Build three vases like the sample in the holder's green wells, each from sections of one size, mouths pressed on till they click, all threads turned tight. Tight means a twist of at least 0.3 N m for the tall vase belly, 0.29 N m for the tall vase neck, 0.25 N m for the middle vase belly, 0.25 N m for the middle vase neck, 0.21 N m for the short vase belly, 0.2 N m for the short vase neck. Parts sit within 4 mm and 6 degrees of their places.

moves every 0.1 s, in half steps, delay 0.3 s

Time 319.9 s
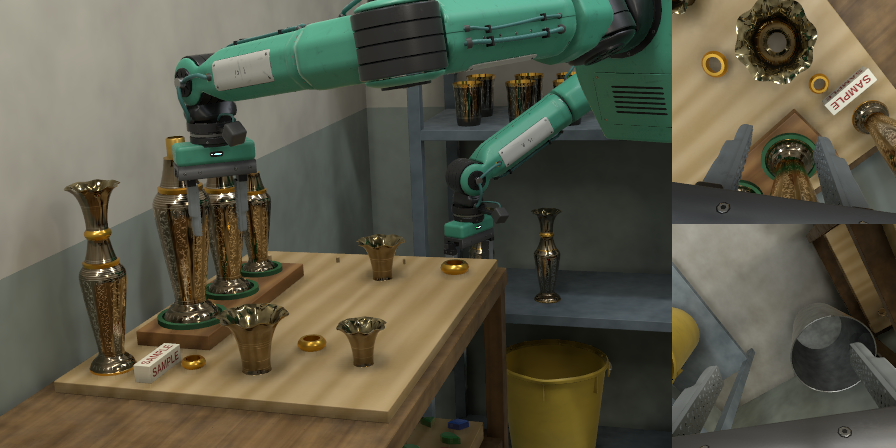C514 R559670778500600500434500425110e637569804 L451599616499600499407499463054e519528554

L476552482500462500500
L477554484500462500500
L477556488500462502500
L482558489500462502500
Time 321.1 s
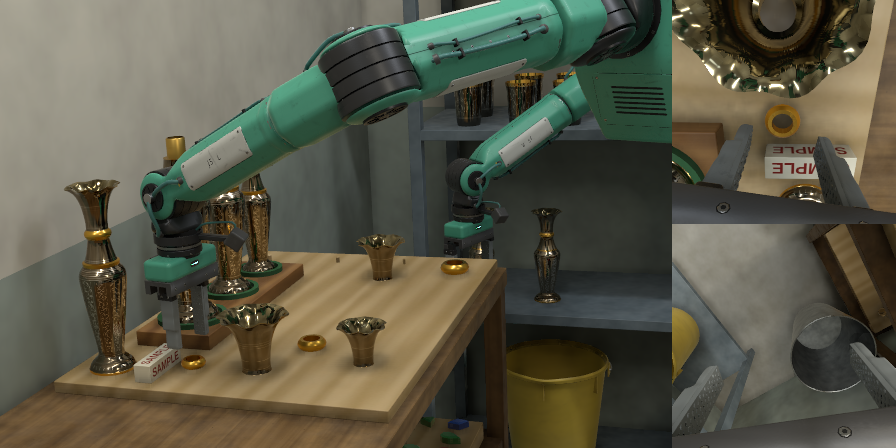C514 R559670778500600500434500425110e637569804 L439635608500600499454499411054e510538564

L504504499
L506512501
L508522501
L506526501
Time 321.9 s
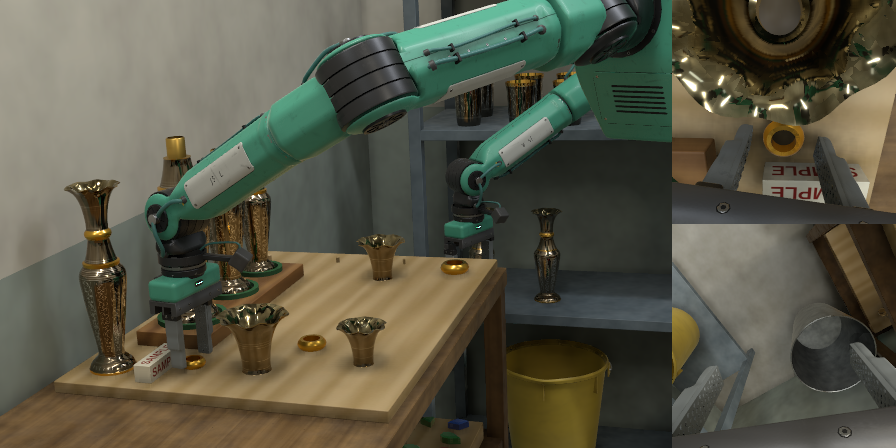C514 R559670778500600500434500425110e637569804 L440642608499600499454499411054e509541566

L502496502
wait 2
L502498500
hold
L502498500
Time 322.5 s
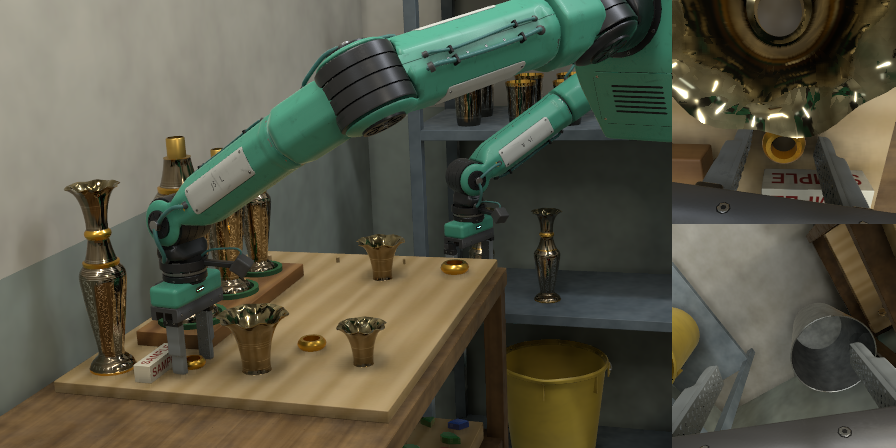C514 R559670778500600500434500425110e637569804 L440643608499600499454499411054e509541566

hold
hold
L502498500500500500460
L502498500500500500460
L502496500500500500460
L502496502500500500465
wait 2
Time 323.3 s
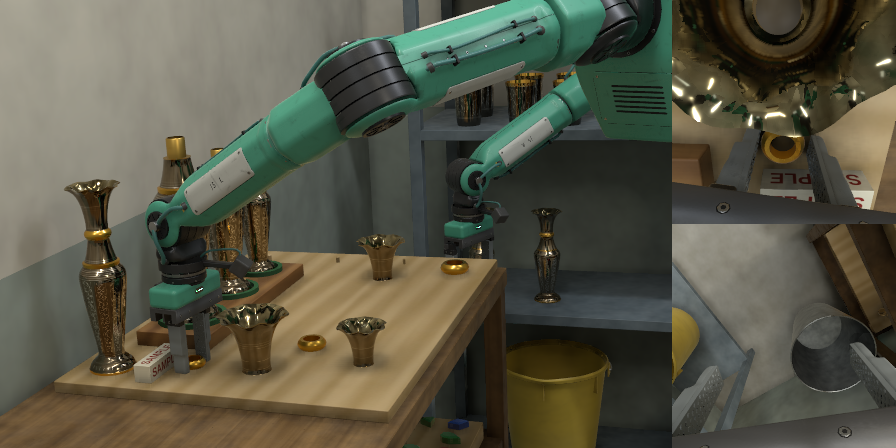C514 R559670778500600500434500425110e637569804 L439643608499600499454499411035e509541566

L504488499
L504472499
L504452499
L506432501
L509414504
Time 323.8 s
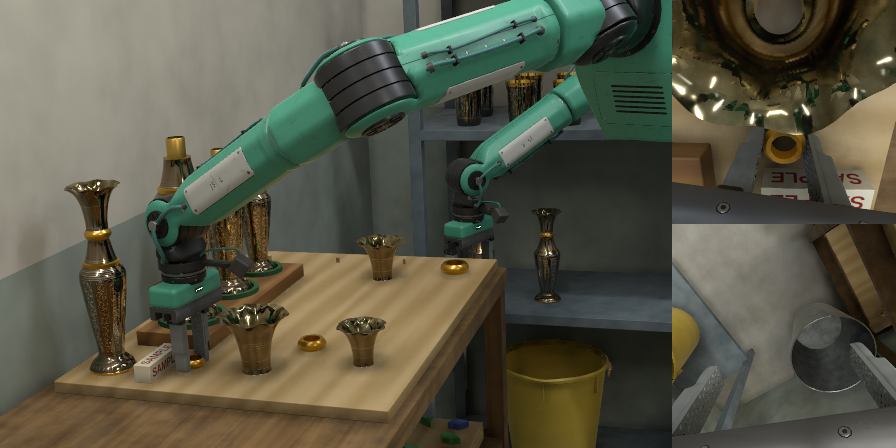C514 R559670778500600500434500425110e637569804 L440641608499600499454499411035e510540565

L512400508500502500500
L519396513
L526394518500502500500
L533398525
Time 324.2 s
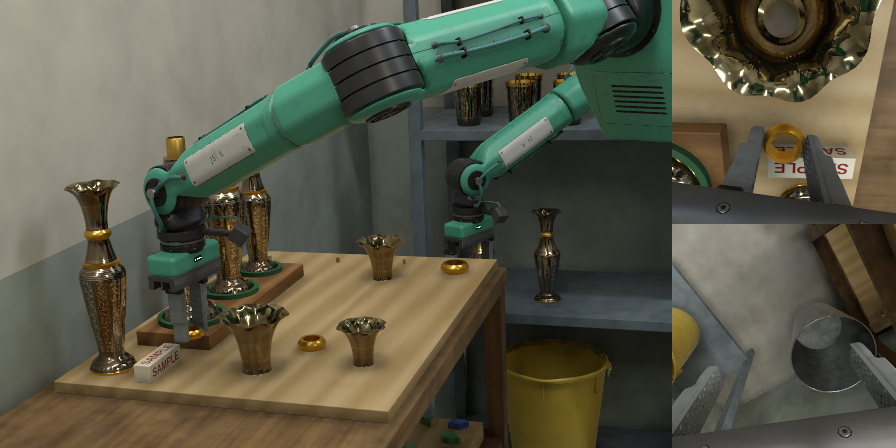C514 R559670778500600500434500425110e637569804 L441626609499600499454499411035e513534560

L538404532500502500500
L544410543
L550420554500502498500
L553430566500504498500
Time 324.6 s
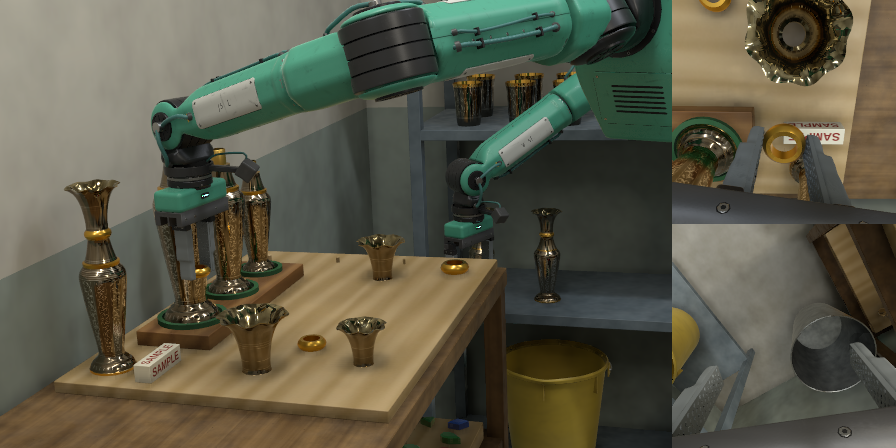C514 R559670778500600500434500425110e637569804 L446605613499600500453499412035e517529555

L552442574
L550452582500502500500
L547460589
L542468596500502500500
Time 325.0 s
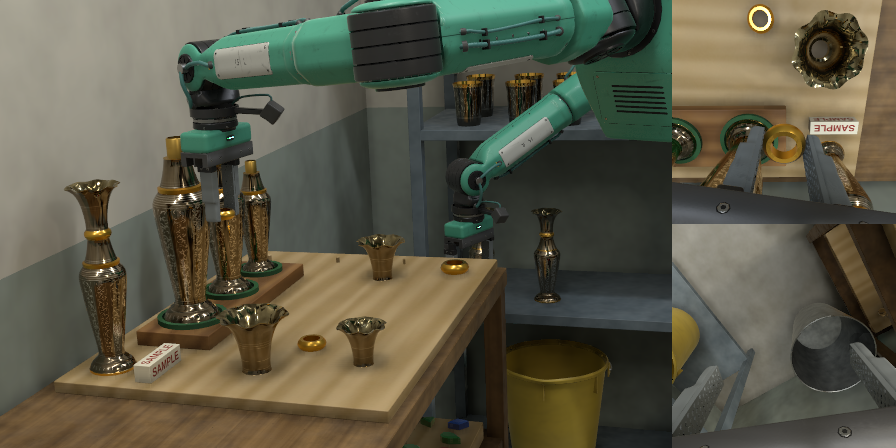C514 R559670778500600500434500425110e637569804 L456588625499600499451499413035e517528556

L536476599e448518562
L527482603500502500500
L519486604500504500500
L513494607
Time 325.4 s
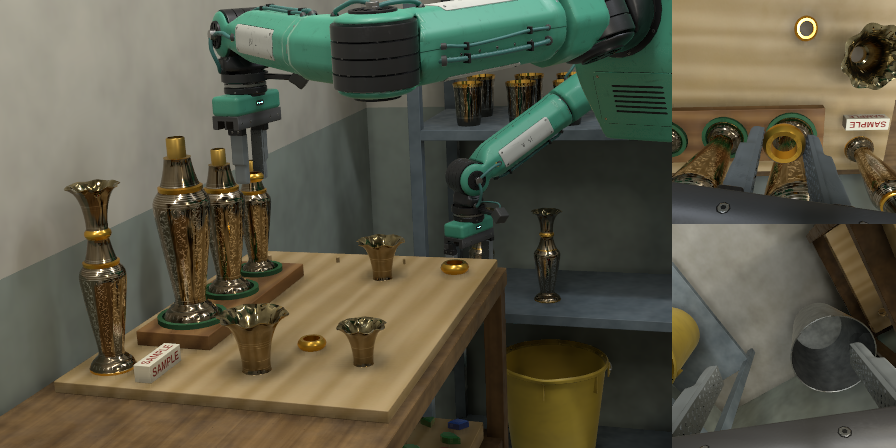C514 R559670778500600500434500425110e637569804 L465581645499600499450499413035e508532566

L503494607
L495496607500502500500
L487500606
L480502603502502502500
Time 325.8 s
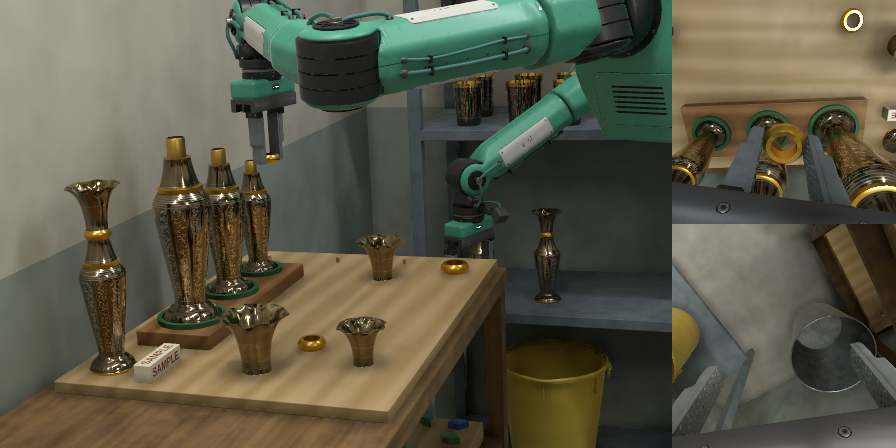C514 R559670778500600500434500425110e637569804 L468579668500600499449499414035e498537584

L472504601502502502500e474506602
L464506594500502502500
L462510582500502502500
L466514561
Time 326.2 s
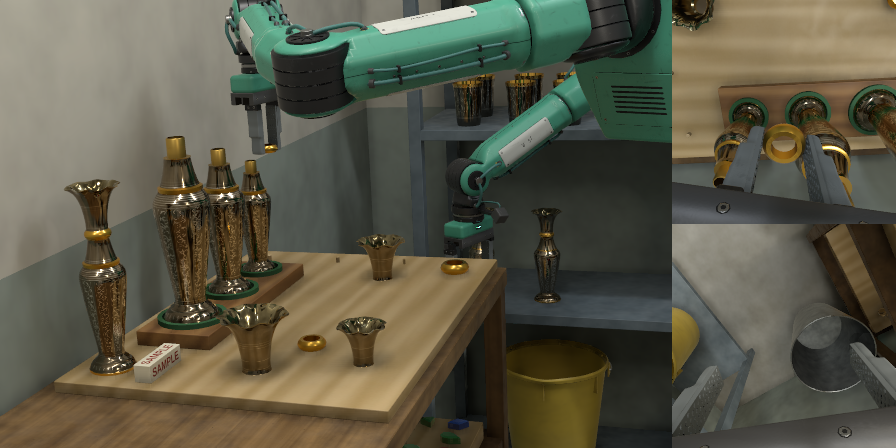C514 R559670778500600500434500425110e637569804 L465579688500600499448499415035e492540601

L476516537
L487512517
hold
hold
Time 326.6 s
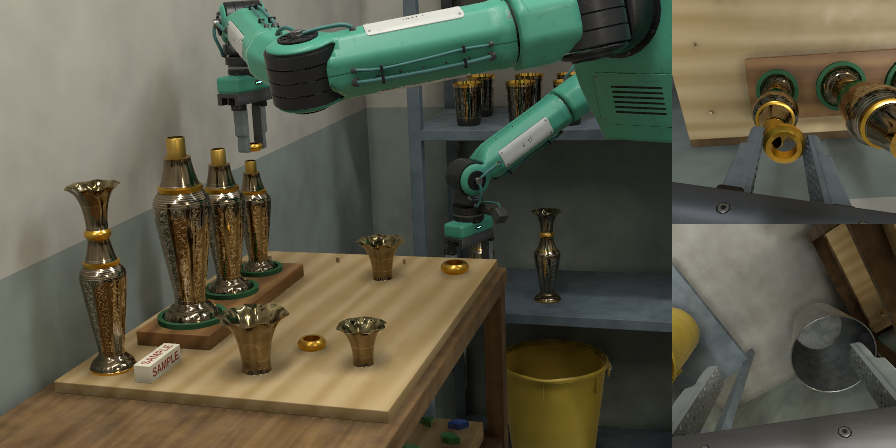C514 R559670778500600500434500425110e637569804 L457582705500600499447499415035e489541619

hold
hold
L504500499
L508504501
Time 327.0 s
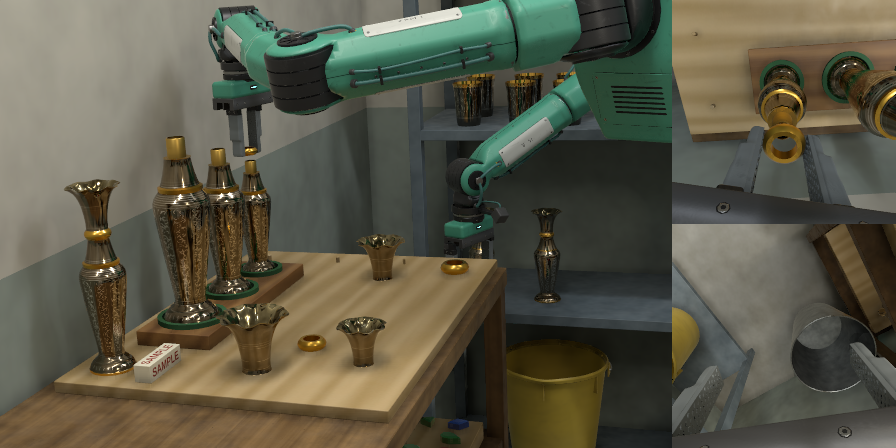C514 R559670778500600500434500425110e637569804 L455584708499600499447499415035e489541622

L510506500
L508506499
L504508499
L502510500
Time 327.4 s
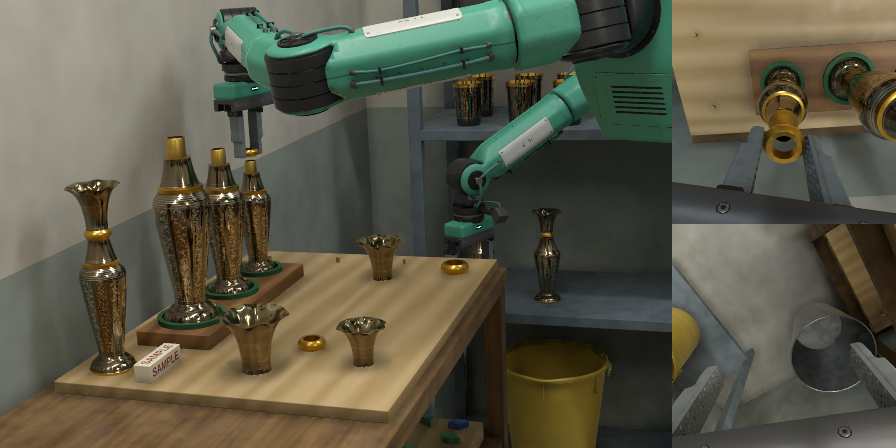C514 R559670778500600500434500425110e637569804 L456585708499600499447499415035e489542622

L502510500
L502508500
L504508499
L504508499
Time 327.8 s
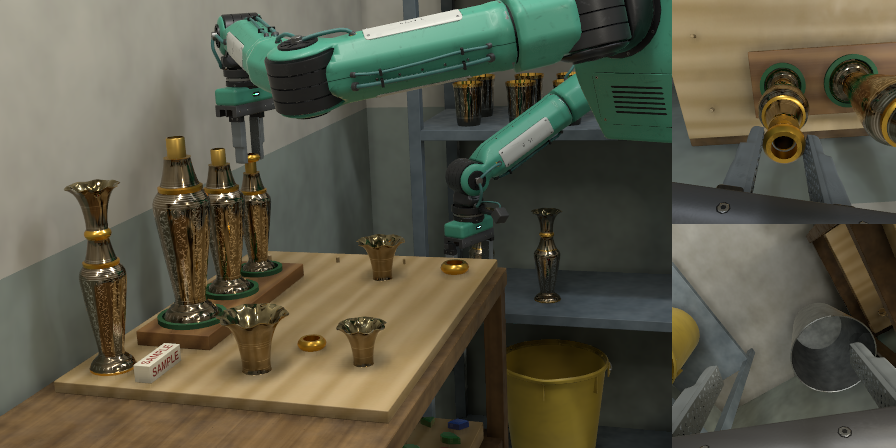C514 R559670778500600500434500425110e637569804 L456588708499600499447499415035e489543621

L502508500
L502510500
L504510499
L504508499
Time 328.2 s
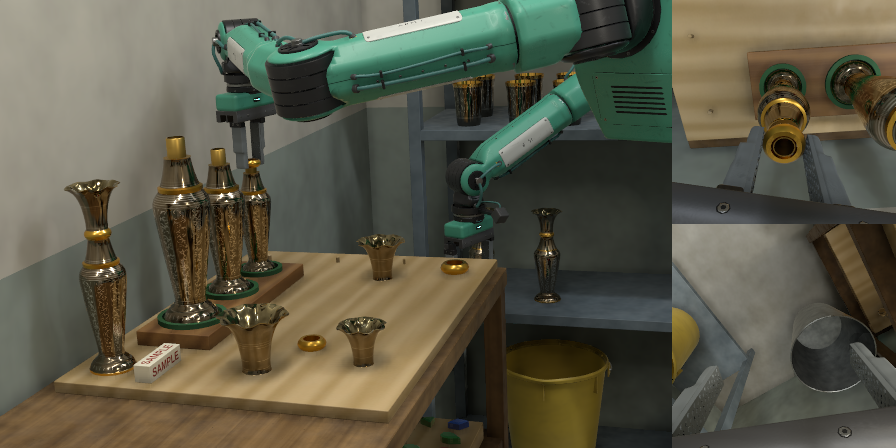C514 R559670778500600500434500425110e637569804 L456590708499600499447499415035e489544621

L502508500
L502508500
L502498500
hold
